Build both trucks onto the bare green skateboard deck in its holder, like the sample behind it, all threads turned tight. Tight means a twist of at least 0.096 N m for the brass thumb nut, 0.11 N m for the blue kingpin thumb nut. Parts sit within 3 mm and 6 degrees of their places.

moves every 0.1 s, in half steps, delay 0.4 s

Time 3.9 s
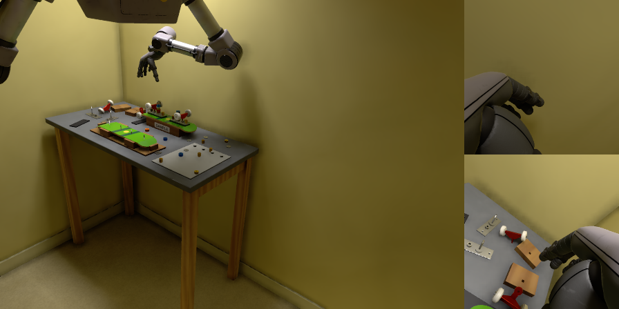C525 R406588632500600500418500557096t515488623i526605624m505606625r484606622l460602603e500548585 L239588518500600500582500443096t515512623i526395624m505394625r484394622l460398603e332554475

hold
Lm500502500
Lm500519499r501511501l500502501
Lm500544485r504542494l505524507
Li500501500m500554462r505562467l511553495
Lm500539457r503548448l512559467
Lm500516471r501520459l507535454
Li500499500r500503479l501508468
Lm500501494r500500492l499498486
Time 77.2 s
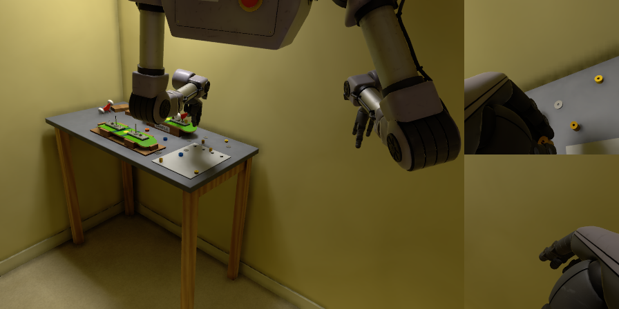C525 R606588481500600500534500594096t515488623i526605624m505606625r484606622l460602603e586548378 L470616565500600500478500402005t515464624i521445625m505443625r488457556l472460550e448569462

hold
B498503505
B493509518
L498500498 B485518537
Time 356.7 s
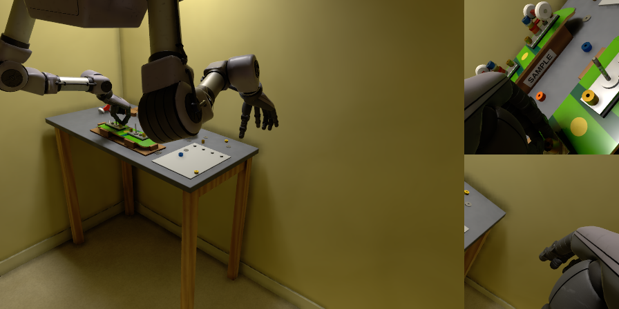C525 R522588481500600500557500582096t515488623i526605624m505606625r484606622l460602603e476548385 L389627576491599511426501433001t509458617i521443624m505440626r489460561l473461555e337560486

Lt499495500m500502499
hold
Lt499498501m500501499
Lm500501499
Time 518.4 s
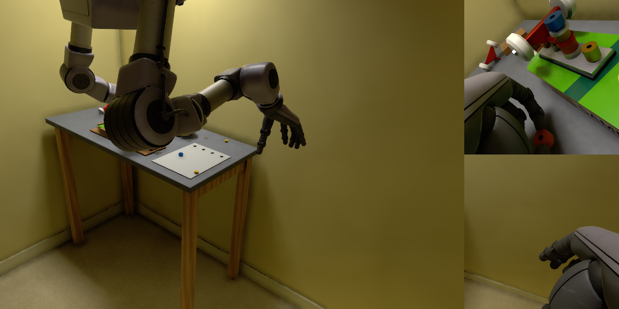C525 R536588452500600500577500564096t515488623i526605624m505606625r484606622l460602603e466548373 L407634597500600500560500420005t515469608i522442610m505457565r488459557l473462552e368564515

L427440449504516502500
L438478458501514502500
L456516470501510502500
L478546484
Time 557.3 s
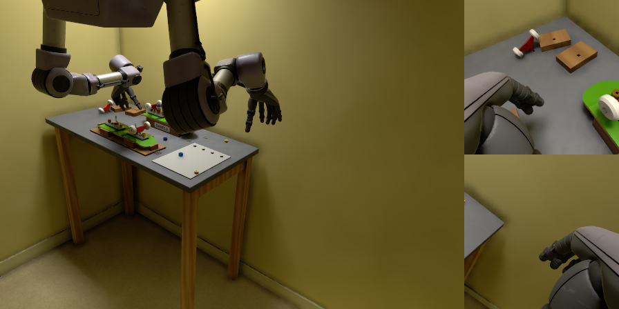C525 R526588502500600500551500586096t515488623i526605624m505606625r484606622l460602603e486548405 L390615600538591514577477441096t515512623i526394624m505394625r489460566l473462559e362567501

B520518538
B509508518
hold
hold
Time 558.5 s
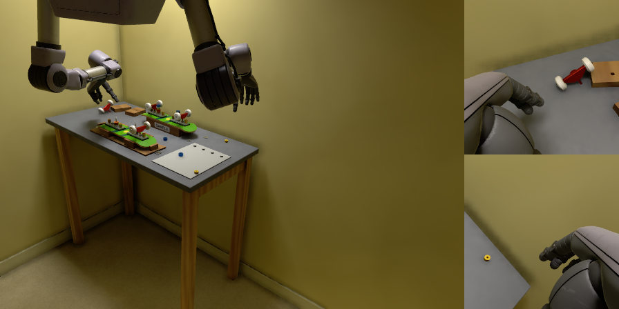C525 R514588545500600500533500594096t515488623i526605624m505606625r484606622l460602603e495548442 L362615614534591522588477458096t515512623i526394624m505394625r489460566l473462559e354567511

L474510546483444493500
L470510547483444493500
L470508547485446491500
L470508547487444489500
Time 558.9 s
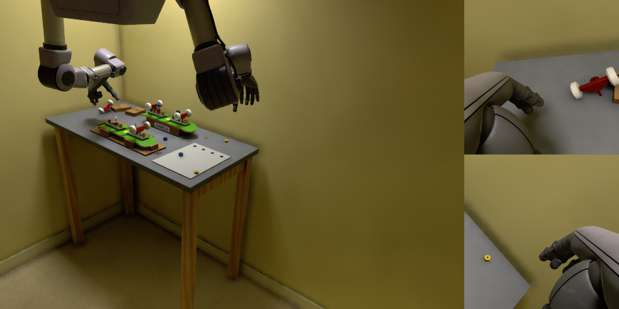C525 R514588545500600500533500594096t515488623i526605624m505606625r484606622l460602603e495548442 L357617621529593523596473489096t515512623i526394624m505394625r489460566l473462559e355569524

L472510546487444487500
L472510546489444487500
L472510546491444485500
L469510545493444485500
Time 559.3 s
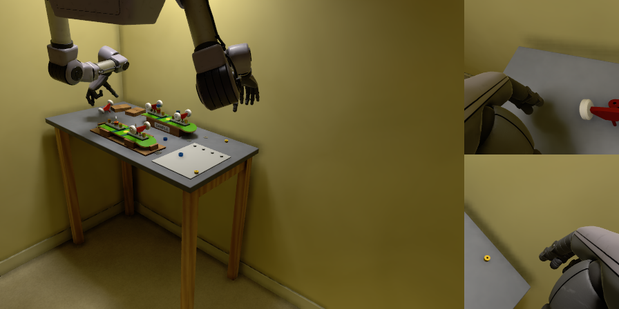C525 R514588545500600500533500594096t515488623i526605624m505606625r484606622l460602603e495548442 L351619631526594524590468530096t515512623i526394624m505394625r489460566l473462559e354567543

L471508542495446484500
L477508536497456486500
L480506528499466488500
L491504515500482494500
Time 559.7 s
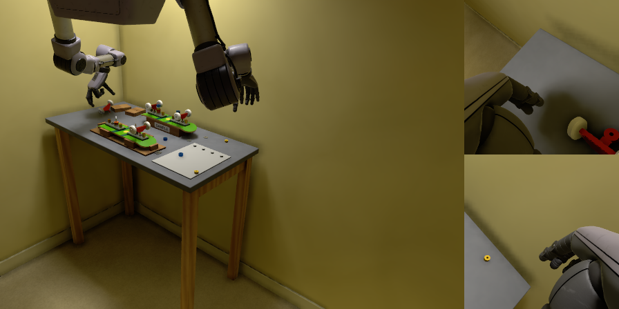C525 R514588545500600500533500594096t515488623i526605624m505606625r484606622l460602603e495548442 L345621640525593527567463565096t515512623i526394624m505394625r489460566l473462559e350562560

hold
hold
L500500498500500500500
hold
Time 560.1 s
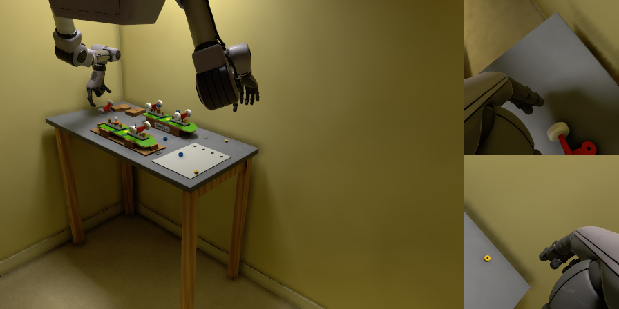C525 R514588545500600500533500594096t515488623i526605624m505606625r484606622l460602603e495548442 L340622647525591533542460581096t515512623i526394624m505394625r489460566l473462559e347556572

hold
L505518508
L509536513
L513544515500500502500
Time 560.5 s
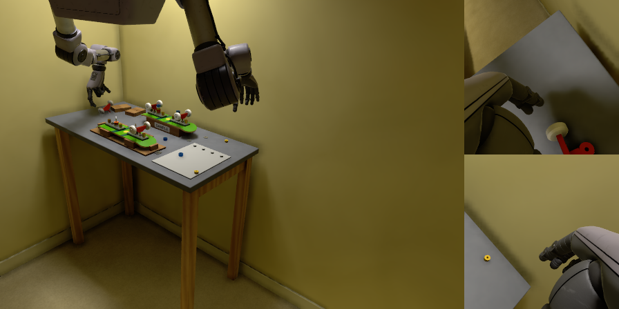C525 R514588545500600500533500594096t515488623i526605624m505606625r484606622l460602603e495548442 L340622647524591533541460582096t515512623i526394624m505394625r489460566l473462559e346555572

L509536513
L507528510
L505520510
hold
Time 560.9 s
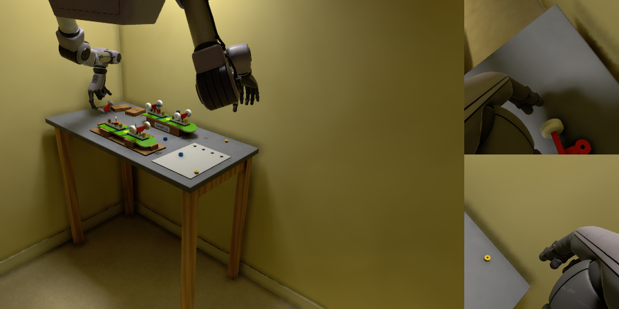C525 R514588545500600500533500594096t515488623i526605624m505606625r484606622l460602603e494548442 L342628649524591532541460582096t515512623i526394624m505394625r489460566l473462559e350553576

L502504502
hold
hold
hold
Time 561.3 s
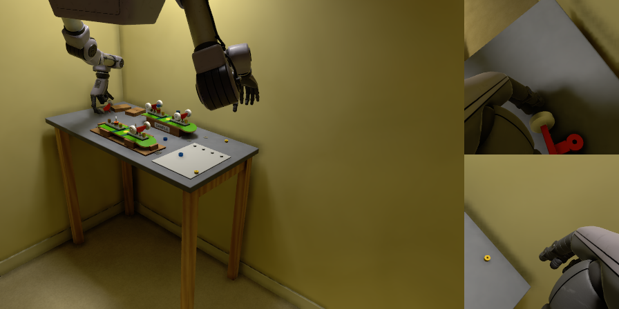C525 R514588545500600500533500594096t515488623i526605624m505606625r484606622l460602603e494548442 L343633651524592533541460582096t515512623i526394624m505394625r489460566l473462559e354551580

hold
Lt500497501i500503501m500504500
Lt500495501i500505501m500505500
Lm500505500
Lt500496500i500505500m500505500
Lt500494500i500505500m500505500
Lt500494500i500505500m500505500
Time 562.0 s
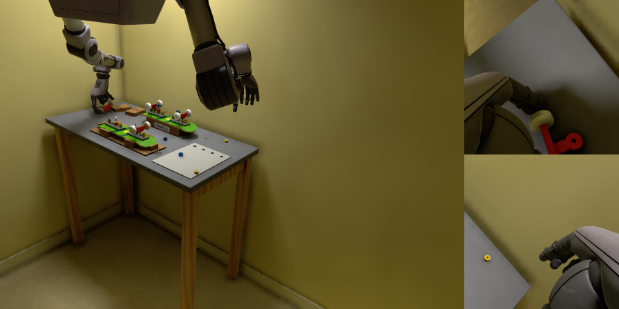C525 R514588545500600500533500594096t515488623i526605624m505606625r484606622l460602603e495548442 L343633651523592533541460582096t515511623i526395625m505395625r489460566l473462559e354551580

Lt500494500i500505500m500505500
L500500500t500500501i500499500m500505500
Lt500492501i500503500m500503500
Lt501479501i499508501m500507500r500500498l500500498
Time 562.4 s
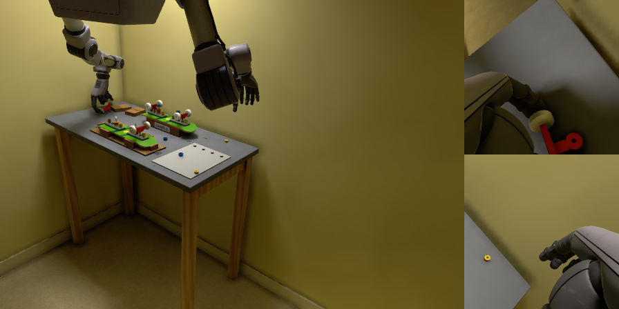C525 R514588545500600500533500594096t515488623i526605624m505606625r484606622l460602603e495548442 L343633651523592533541460582087t515505624i525403626m505402625r489460566l473462559e354551580

Lt501468499i499514501m500512500r500500497
Lt502467498i499515501m500515499r500500497l500500497
Li499516501m500516499r500500497
Li499517501r500500497l500500498
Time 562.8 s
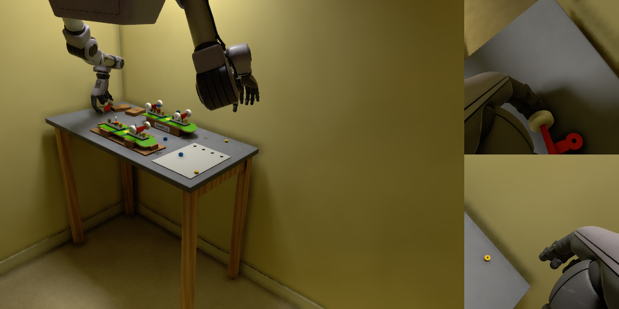C525 R514588545500600500533500594096t515488623i526605624m505606625r484606622l460602603e495548442 L343633651523592533541460582083t515502624i525405625m505405625r489460566l473462559e354551580

Lr500500497l500500498
Lr500499497l500500498
hold
Lr500499498l500499498
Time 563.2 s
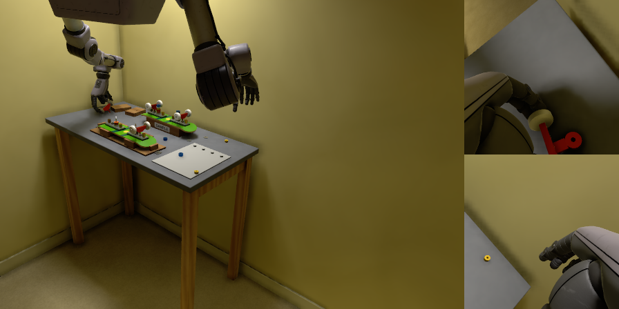C525 R514588545500600500533500594096t515488623i526605624m505606625r484606622l460602603e495548442 L343633651524591533541460582080t514500624i525405625m505405625r489460562l473462556e354551580

hold
L500500498r500499498l500499498
hold
L500502498
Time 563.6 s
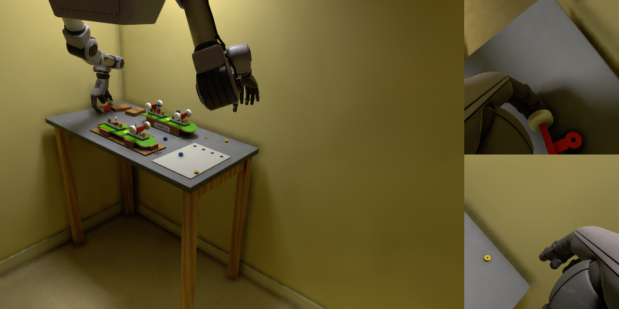C525 R514588545500600500533500594096t515488623i526605624m505606625r484606622l460602603e495548442 L343633651524591533541460582080t514500624i525405625m505405625r488459557l473462553e354551580

Lr500499499l500499499
hold
L502496498
L502472498
L502444498
L502426494
L505430486500502500500
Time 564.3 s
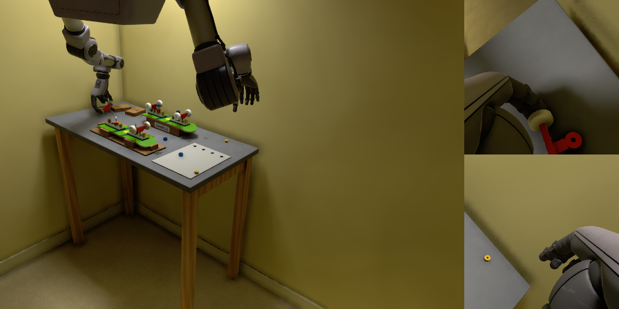C525 R514588545500600500533500594096t515488623i526605624m505606625r484606622l460602603e495548442 L343633651524591533541460582080t514500624i525405625m505405625r488457555l472460551e354551580

L508450477500504500500
L508474477500506500500
L510492475498508500500
L510496475498510500500
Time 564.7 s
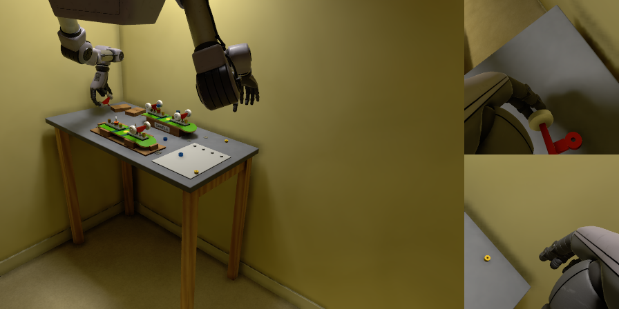C525 R514588545500600500533500594096t515488623i526605624m505606625r484606622l460602603e495548442 L343622650523592533541460582080t514500624i525405625m505405625r488457555l472460551e350554576

L512496475498512502500
L510496475500514502500
L510496475500514502500
L510496475500516502500
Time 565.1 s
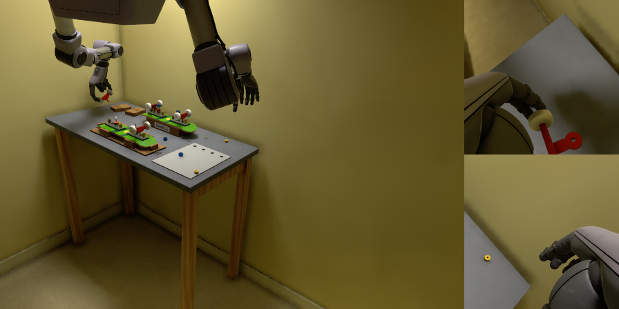C525 R514588545500600500533500594096t515488623i526605624m505606625r484606622l460602603e495548442 L345617645524592531545461580080t514500624i525405625m505405625r488457555l472460551e347557570

L510496475500518504500t504469499l500499500
L512498475500520504500
L510498475498520504500
L510496475498522504500
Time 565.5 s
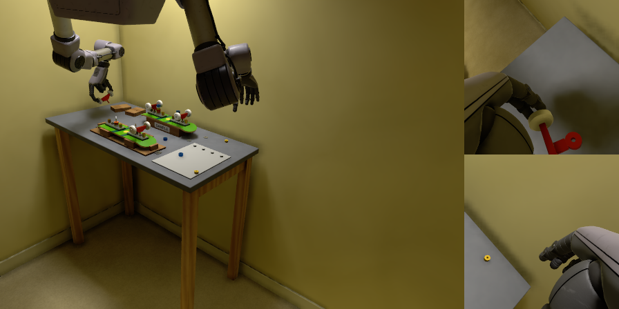C525 R514588545500600500533500594096t515488623i526605624m505606625r484606622l460602603e495548442 L347616639526592529553462576080t514500624i525405625m505405625r488457555l472460551e347560564

L512494477500524504500
L512496475500526504500
L512498475500526504500t501469498
L512498475500528504500
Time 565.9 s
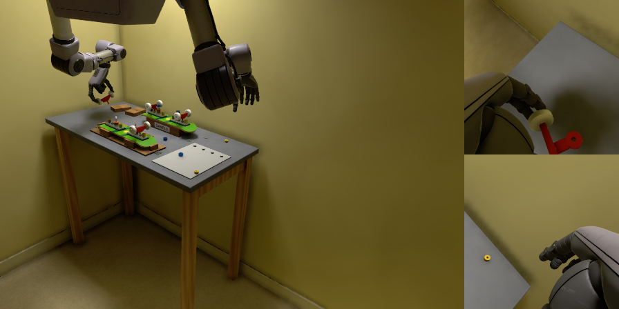C525 R514588545500600500533500594096t515488623i526605624m505606625r484606622l460602603e495548442 L350615634527593524566464566080t516500625i525405625m505405625r488457555l472459551e349563557

L512496475502530504500
L512496473502530506500
L512496475502532506500
L512496477502532506500
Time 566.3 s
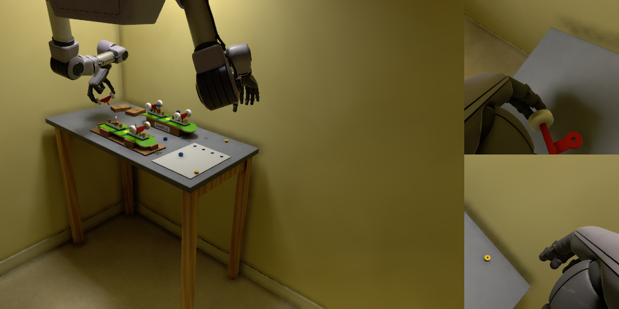C525 R514588545500600500533500594096t515488623i526605624m505606625r484606622l460602603e495548442 L353614628529594519578465552080t515500624i525405625m505405625r488457555l472459551e351565551

L512496475502534506500
L512496473502536506500
L514496475502538506500
L514496475504538506500
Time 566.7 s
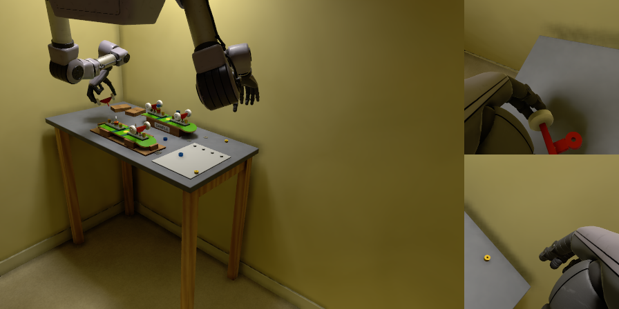C525 R514588545500600500533500594096t515488623i526605624m505606625r484606622l460602603e495548442 L355614624529594515588467535080t515500624i525405625m505405625r488457555l472459551e353567545

L514496473504540504500
L512498473504540504500
L512496475506542504500
L514496475506542504500
